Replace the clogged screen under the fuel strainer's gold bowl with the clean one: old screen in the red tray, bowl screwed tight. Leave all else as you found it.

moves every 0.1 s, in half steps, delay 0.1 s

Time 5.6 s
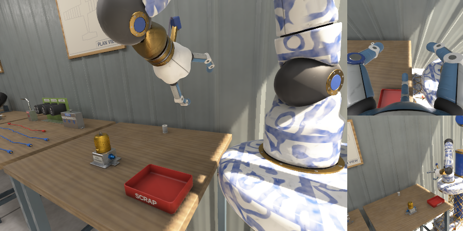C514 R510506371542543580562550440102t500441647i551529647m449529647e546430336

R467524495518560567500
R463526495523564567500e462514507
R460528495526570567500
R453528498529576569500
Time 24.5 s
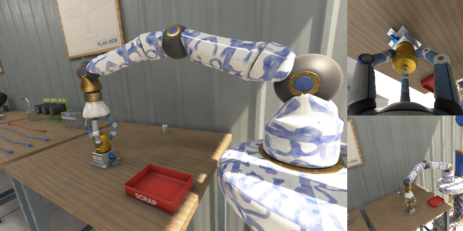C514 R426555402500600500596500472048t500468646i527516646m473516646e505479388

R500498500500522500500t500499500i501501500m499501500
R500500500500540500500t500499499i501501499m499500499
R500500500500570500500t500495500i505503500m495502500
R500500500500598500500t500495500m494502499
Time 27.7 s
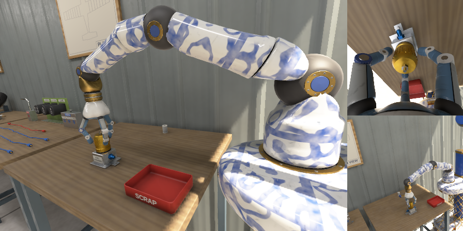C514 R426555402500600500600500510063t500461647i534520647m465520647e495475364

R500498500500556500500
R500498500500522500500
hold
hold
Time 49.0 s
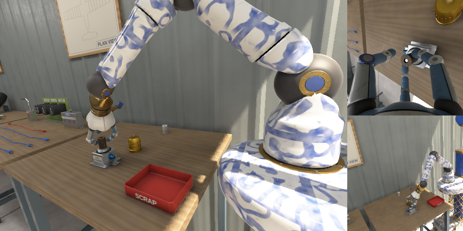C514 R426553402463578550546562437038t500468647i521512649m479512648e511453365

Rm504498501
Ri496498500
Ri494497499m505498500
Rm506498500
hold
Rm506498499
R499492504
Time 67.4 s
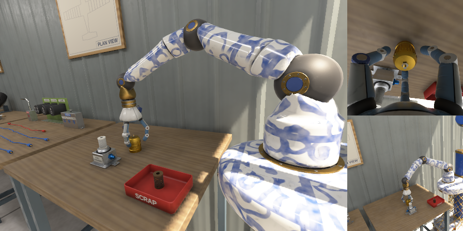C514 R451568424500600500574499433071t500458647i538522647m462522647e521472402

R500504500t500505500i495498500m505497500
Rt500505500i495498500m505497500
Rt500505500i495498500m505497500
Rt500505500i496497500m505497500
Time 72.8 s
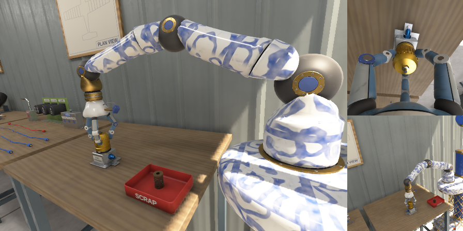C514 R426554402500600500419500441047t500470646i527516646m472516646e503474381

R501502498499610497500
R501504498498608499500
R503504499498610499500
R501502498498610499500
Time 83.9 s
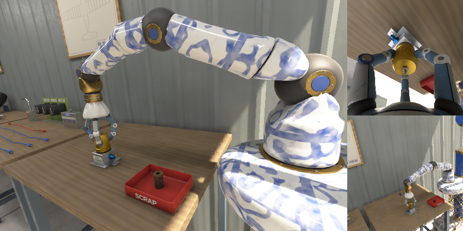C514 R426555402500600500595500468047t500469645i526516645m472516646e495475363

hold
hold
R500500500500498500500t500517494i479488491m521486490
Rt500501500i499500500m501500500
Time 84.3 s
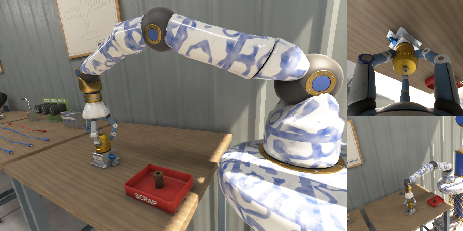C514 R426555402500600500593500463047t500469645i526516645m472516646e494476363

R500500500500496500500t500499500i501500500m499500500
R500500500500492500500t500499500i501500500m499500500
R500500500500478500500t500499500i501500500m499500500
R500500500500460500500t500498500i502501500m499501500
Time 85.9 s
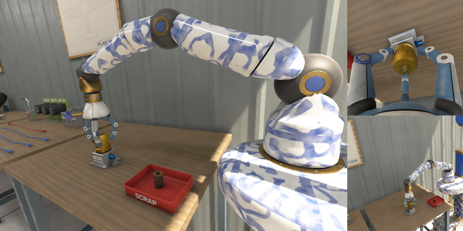C514 R426555402500600501469499595063t500460647i534519647m466520646e498473372

R502500501498386499500
R500500500499384502500e510502525
R500500500499384502500
R500498500499384502500
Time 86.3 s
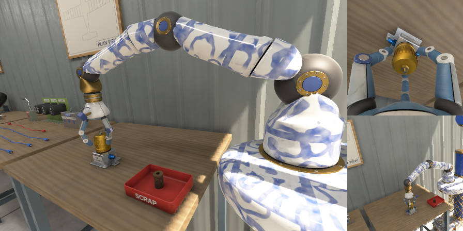C514 R426555402500600500409500542063t500460647i534519647m466520646e500474376

R500500500500384500500
R500500500500386500500
R500500500500388500500
R501498498499386502500
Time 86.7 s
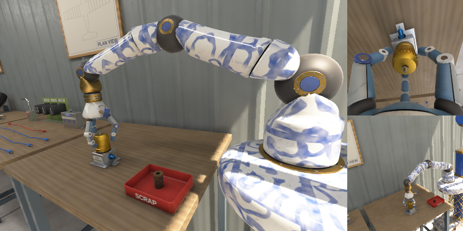C514 R426555402500600500408500461063t500460647i534519647m466520646e501475380

R501498498499384502500
R502500501499386502500
R500500500500386500500
R500500500500386500500
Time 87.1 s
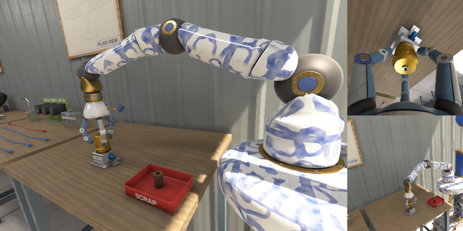C514 R426555402500600500467500406063t500460647i534519647m466520646e503476383

R500500500499386502500
R500500500499386502500
R500500500501384503500
R500500500501386503500
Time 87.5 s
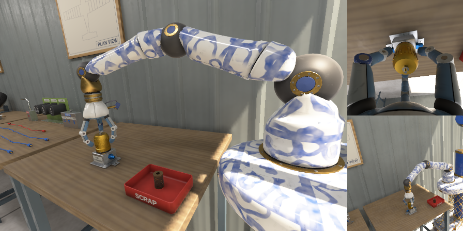C514 R426555402500600500547500412063t500460647i534519647m466520646e503478386

R502500501499394502500
R500498500500410500500
R500498500500444500500
hold
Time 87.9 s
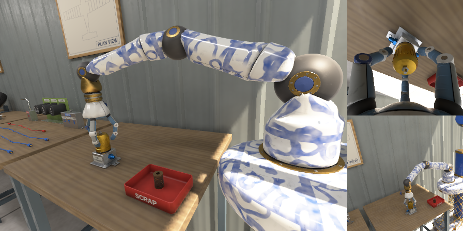C514 R426555402500600500593500463063t500460647i534519647m466520646e504479388

hold
hold
Rt500503500i497498500m502499501
Rt500506500i495497500m504498501
hold
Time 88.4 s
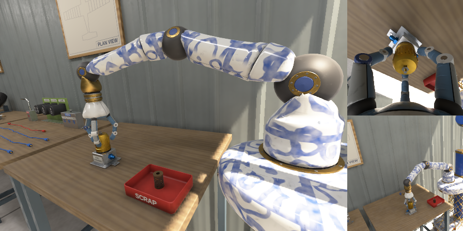C514 R426555402500600500594500467061t500462647i533519647m466519647e504480388

Rt500506500i495497500m505497500
Rt500506500i495497500m505497500
Rt500501500i499500500m505497500
Rt500507498i492495497m508495497
Rt500520492i475486488m524486489
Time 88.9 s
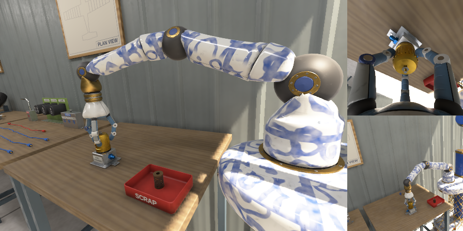C514 R426555402500600500594500467051t500467647i529517647m471517648e504480388

Rt500532484i462478476m537479477
Rt500535481i459476471m540477472
R502498501500504500500t500534482i460476472
R502498501500526500500m539477473e502500504
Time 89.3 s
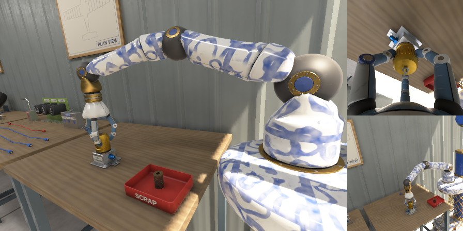C514 R426556402500600500594500466047t500469646i528516646m473516646e504480388

R502498501500554500500t500533483
R503498499500582500500
R501498498501600498500
R501498498501608498500
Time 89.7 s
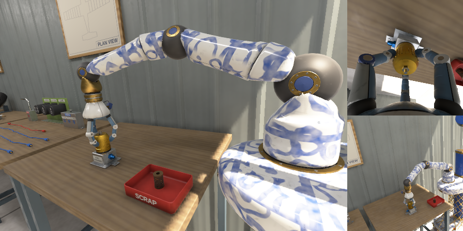C514 R426556402500600500571500430047t500469646i528516646m473516646e504479388

R500498500501608498500
R501498498500606500500
R501498498500608500500
R501498498499608497500
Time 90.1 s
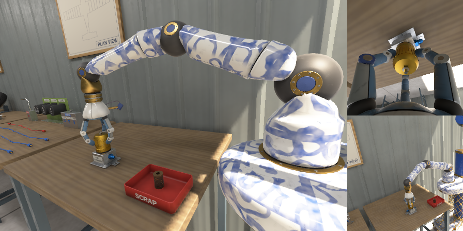C514 R426556402500600500502500400047t500469646i528516646m473516646e503477385

R500498500499610497500
R500498500501610498500
R501498498500608500500
R499498497500608500500
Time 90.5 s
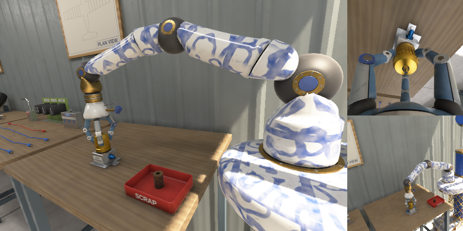C514 R426556402500600500430500428047t500469646i528516646m474516646e502476382

R498498499500608500500
R498498499501608498500
R498498499499608497500
R498498499500608500500
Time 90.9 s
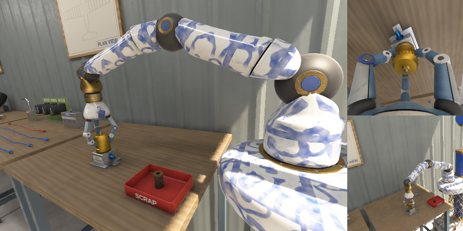C514 R426556402500600500400500498047t500469646i528516646m473516646e501474378

R498498499500608500500m538477474
R498498499500608500500e497500491
R498498499500610500500
R499498502500610500500
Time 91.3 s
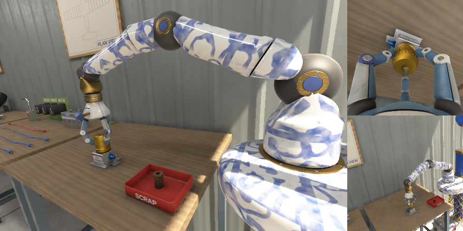C514 R426556402500600500428500569047t500469646i527516646m473515646e500474375

R497498501501608498500
R499498502501606498500
R499498502500608500500
R499498502500608500500
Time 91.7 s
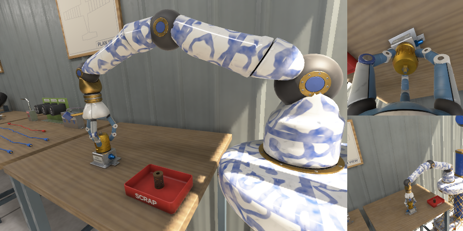C514 R426556402500600500487500599047t500469646i527516646m473515646e498474372

R499500502500608500500
R499500502501608498500
R499498502501608498500
R499500502501610498500
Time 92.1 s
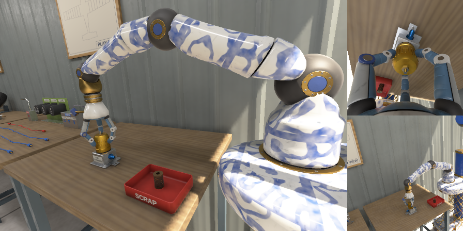C514 R426556401500600500568500573047t500469646i527516646m473516646e497474369

R501500503502608501500i461474472
R502500501502608501500
R502500501500604500500
R501500503501590498500
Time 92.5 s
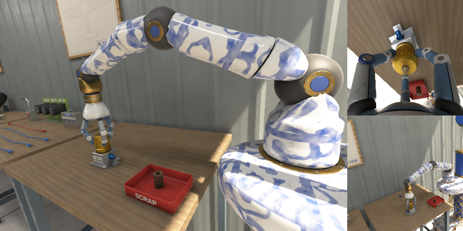C514 R426556401499600500600501505047t500469646i528516646m473516646e496475365

R501498503501570498500
R502498501500540500500
hold
hold
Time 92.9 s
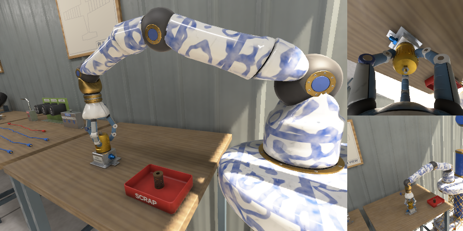C514 R426556402500600500593500463047t500469646i528516646m473516646e494476363

hold
Rt500518494i478486490m521487491
R502498501500498500500t500501500i499500500m501500500
R502500501500496500500t500499500i501500500m499500500
R500500500500492500500t500499500i501500500m499501500
R500500500500478500500t500499500i501500500m500501500
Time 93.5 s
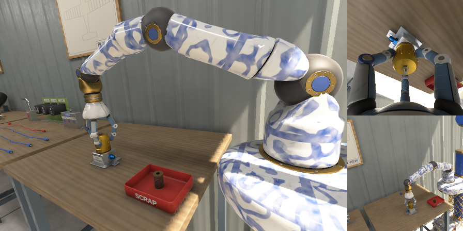C514 R426556402500600500593500463050t500467647i529516646m472516646e495475363

R500500500500460500500t500498500i502501500m499501500
R500500500500432500500t500494500i505503500m496503500
R500500500500406500500m495503500
R500498500500394500500i503502500
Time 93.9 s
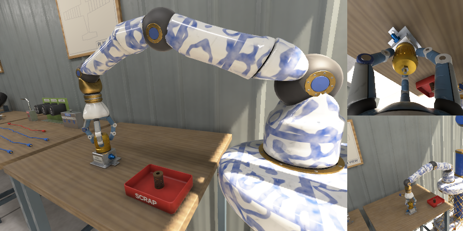C514 R426556402500600500600500492056t500464647i531518647m469518647e495475364

R500498500500392500500t500499500m498501500
R500498500500390500500
R500500500499392502500
R500500500497392501500
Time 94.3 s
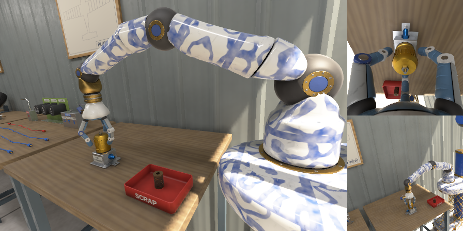C514 R426556402500600500577500564063t500460647i534520647m466520647e496474367

R500500500500392500500
R500500500500392500500
R500500500499392502500
R500498500499392502500
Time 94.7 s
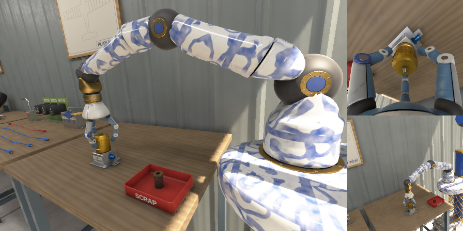C514 R426556402500600500509500600063t500460647i534520647m466520647e498474370

R502498501500392500500
R500498500500392500500
R500500500498390499500
R500500500500390500500
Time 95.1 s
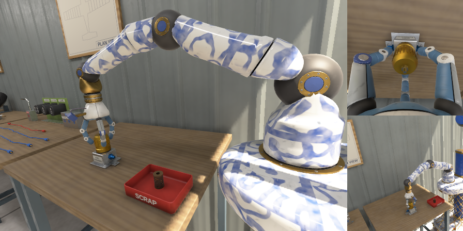C514 R426556402500600500437500577063t500460647i534520647m466520647e499474374

R500500500499392502500
R501500498499392502500
R500500500500392500500
R500500500500392500500e507508522
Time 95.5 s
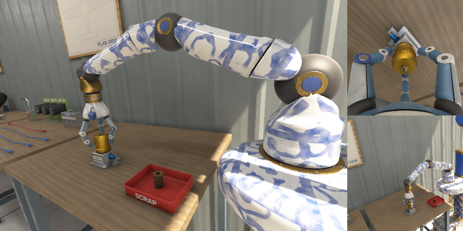C514 R426556402500600500400500509063t500460647i534520647m466520647e500474377

R500500500500392500500
R502498501499392502500
R501498498499392502500
R500500500500392500500
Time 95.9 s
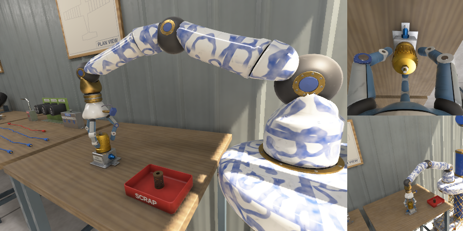C514 R426556402500600500423500436063t500460647i534520647m466520647e502476381

R500500500500390500500
R500500500499392502500
R501500498499390502500
R500500500499390502500
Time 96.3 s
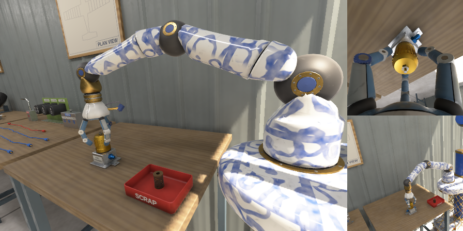C514 R426556402500600500490500400063t500460647i534520647m466520647e503477384

R500498500502392501500
R502498501501394503500
R502500501499392502500
R500500500500398500500
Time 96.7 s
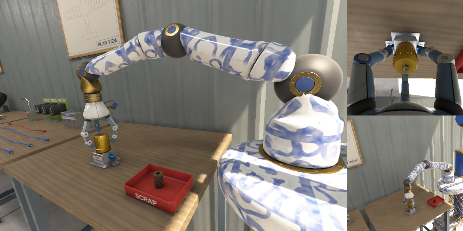C514 R426556402500600500563500423063t500460647i534520647m466520647e504478387

R500500500502410501500
R500500500499444502500
R500500500499478502500
R500500500500496500500
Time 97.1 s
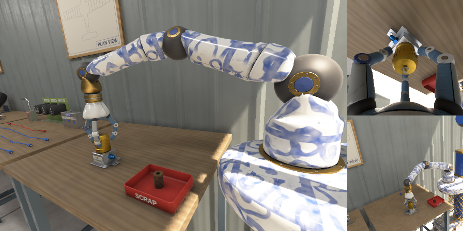C514 R426556402500600500596500473063t500460647i534520647m466520647e505480389

hold
Rt500503500i498499500m502499500
Rt500505500i496497500m504497500
Rt500505500
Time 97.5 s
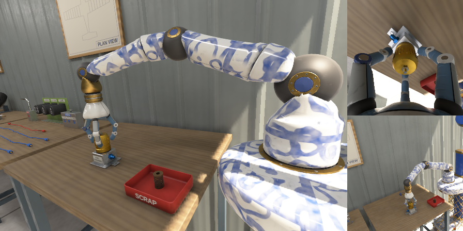C514 R426556402500600500597500474062t500462647i533519647m466520647e505480389

Rt500505500i496497500m504497500
Rt500505500i496498500m504498500
Rt500505500i496498500m504498500
Rt500500499i500501500m501500500
Rt500513495i484491494m516491494
Rt500526489i469482483m530482484
Rt500535483i459476472m540477473
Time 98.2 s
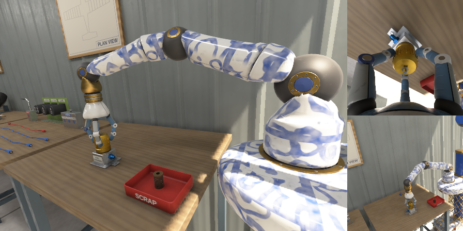C514 R426556402500600500597500474050t500467646i529517647m471516647e505480389

R500498500500504500500i460477473
R500498500500528500500t500533483
R500498500500556500500m538478474
R500498500500582500500
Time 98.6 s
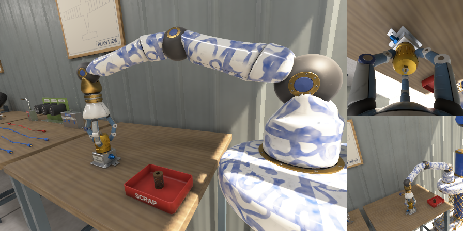C514 R426556402500600500594500467047t500470646i528516646m473516646e504480389

R501498498501598498500e497496493
R501498498499606497500
R500498500498610499500
R501498498500608500500
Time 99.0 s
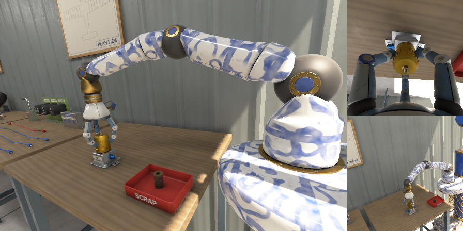C514 R426556402500600500554500416047t500470646i528517646m473516646e504479387

R501498498501608498500
R501498498499608497500
R499498497499608497500
R499498497500608500500
